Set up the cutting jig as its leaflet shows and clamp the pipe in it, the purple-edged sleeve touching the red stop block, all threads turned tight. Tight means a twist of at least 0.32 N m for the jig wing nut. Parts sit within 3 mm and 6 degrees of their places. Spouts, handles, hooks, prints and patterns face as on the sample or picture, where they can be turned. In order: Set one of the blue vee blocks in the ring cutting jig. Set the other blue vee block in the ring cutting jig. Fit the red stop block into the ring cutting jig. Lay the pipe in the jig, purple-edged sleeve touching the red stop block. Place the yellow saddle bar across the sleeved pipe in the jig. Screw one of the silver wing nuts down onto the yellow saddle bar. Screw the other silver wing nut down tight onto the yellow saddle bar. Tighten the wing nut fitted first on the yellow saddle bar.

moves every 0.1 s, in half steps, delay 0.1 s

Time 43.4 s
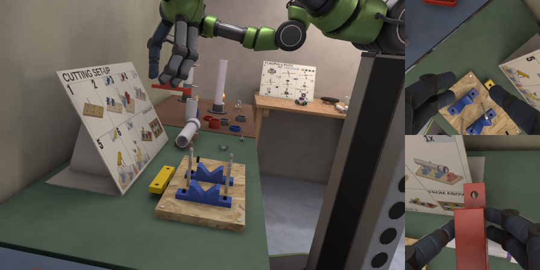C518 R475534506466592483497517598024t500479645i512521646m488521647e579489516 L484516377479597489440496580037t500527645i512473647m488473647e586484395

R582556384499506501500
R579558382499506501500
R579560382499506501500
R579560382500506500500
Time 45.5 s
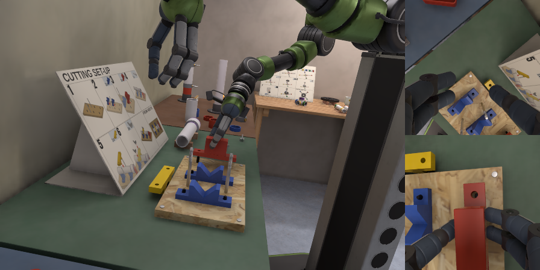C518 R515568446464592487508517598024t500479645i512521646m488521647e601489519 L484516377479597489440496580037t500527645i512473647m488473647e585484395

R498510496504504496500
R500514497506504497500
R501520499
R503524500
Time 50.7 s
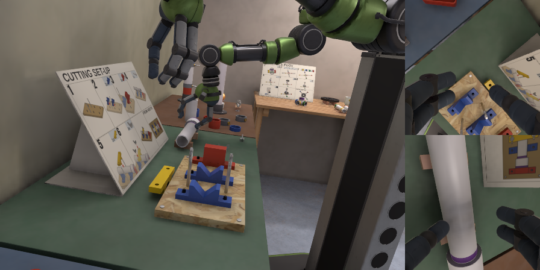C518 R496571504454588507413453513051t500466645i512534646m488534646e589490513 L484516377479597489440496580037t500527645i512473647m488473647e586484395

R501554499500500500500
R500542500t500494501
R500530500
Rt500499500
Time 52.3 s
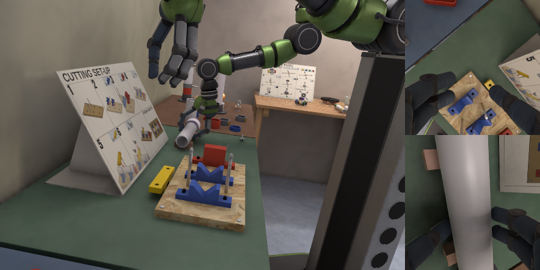C518 R496580504454588507413453513042t500468645i512527647m488527647e586489512 L484516377479597489440496580037t500527645i512473647m488473647e586484395

R505450483t500518495i500491497m500489497
R509434462t500525492i500486496m500484495
R512426437t500522493
R519430407i500484496m500483495
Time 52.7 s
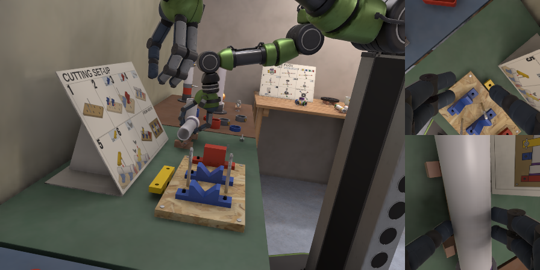C518 R497571499454588507413453513037t500472645i512527646m488526646e589490512 L484516378479597489440496580037t500527645i512473647m488473647e586484395

R522440386
R524448369
R524452363
R524452361
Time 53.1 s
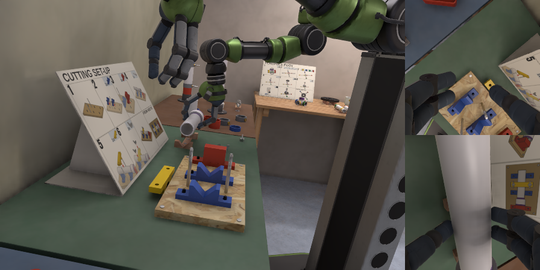C518 R499564483454588508413453513037t500472645i512526646m488526646e590490512 L484516377479597489440496580037t500527645i512473647m488473647e586484395

R527454361
R527452361
R527454361
R527454361
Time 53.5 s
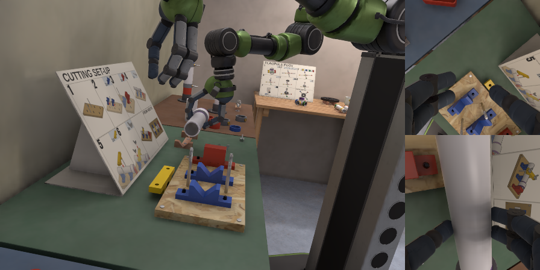C518 R504556459454588508413453513037t500472645i512526646m488526646e584489507 L484516377479597489440496580037t500527645i512473647m488473647e586484395

R527458361
R527468361
R527482361
R527502363
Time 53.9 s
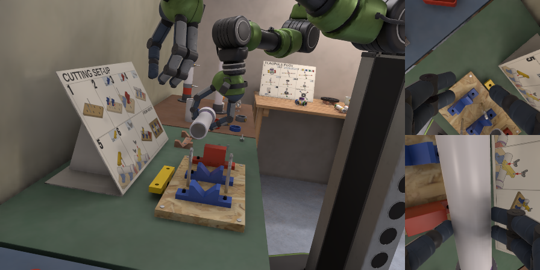C518 R507551440454588508413453513037t500472645i512526646m488526646e579488501 L484516377479597489440496580037t500527645i512473647m488473647e586484395

R526518368
R523528382
R520532400
R515528432
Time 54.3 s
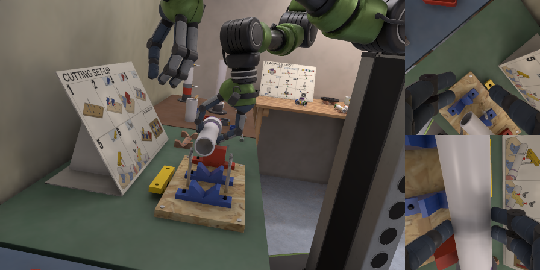C518 R511555417454588508413453513037t500472645i512526646m488526646e572483485 L484516377479597489440496580037t500527645i512473647m488473647e586484395

R512520459
R507512481
hold
hold
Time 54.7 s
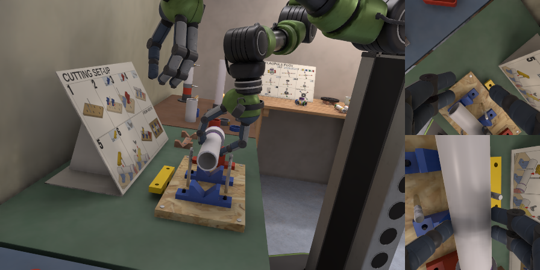C518 R512558412454588507413453513037t500472645i512526646m488526646e570481480 L484516377479597489440496580037t500527645i512473647m488473647e586484395

hold
hold
R501496501
hold
hold
R502496504
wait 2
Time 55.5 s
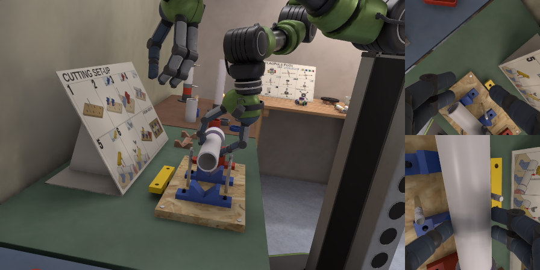C518 R512558412454588507413453513037t500472645i512526646m488526646e570481480 L484516377479597489440496580037t500527645i512473647m488473647e586484395

hold
hold
R503504500506502500500
R504514498508504500500
R506532497508504500500
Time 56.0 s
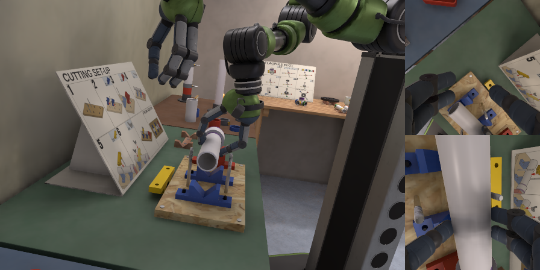C518 R512558412454588508413453513037t500472645i512526646m488526646e569480479 L484516377479597489440496580037t500527645i512473647m488473647e586484395

R506548497508502500500
R504558498
R503558503
R502546504
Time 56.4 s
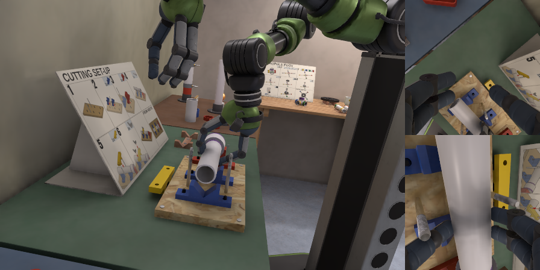C518 R513565411454588513413453512037t500472645i512526646m488526646e567478475 L484516377479597489440496580037t500527645i512473647m488473647e586484395

R503534506
R503518506
R504510507
R502502507
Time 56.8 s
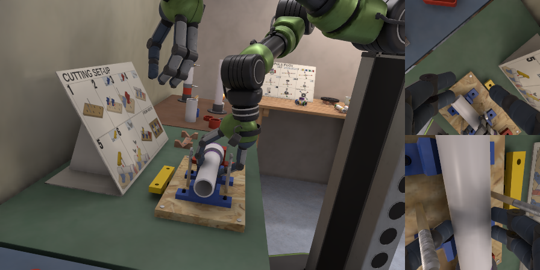C518 R513572412454588513413453512037t500472645i512526646m488526646e565476472 L484516377479597489440496580037t500527645i512473647m488473647e586484395

R502502507
R502502507
hold
hold
Rt500519494i500484495m500484495 Lt500501501i500499500m500499500
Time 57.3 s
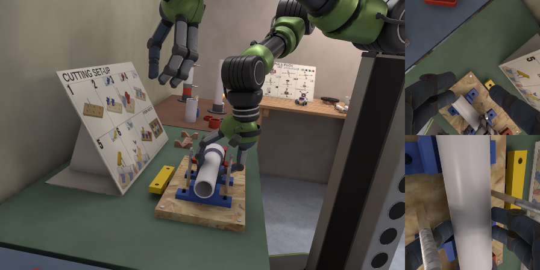C518 R513572412454588513413453512037t500472645i512526646m488526646e566476472 L484516377479597489440496580037t500528645i512473647m488473647e586484395

R502502507500502500500t500509498i500492498m500492498 Lt500505501i500496500m500496500
Rt500499500i500500501m500500501
R503500506t500498500i500502500m500502500 Lt500503500
R504494504t500497500i500503500m500503500
R509482503t500497500i500504500m500503500
R511468502i500503500 L502500504500498500500
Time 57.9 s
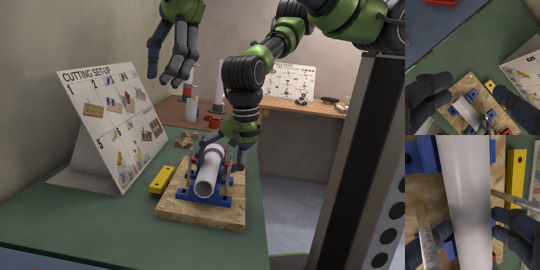C518 R513572412454588513413453512042t500469645i512529647m488528647e566476472 L484516377479597489440496580045t500532646i512470647m488470647e586484395

R516452509499500499500i500503500m500503500 L503506508500496500500
R519446523500500497500m500503500 L502518516501492499500
R526452552500500494500t500499501 L502540527503484494500
R529462580500500492500 L500562541504474493500
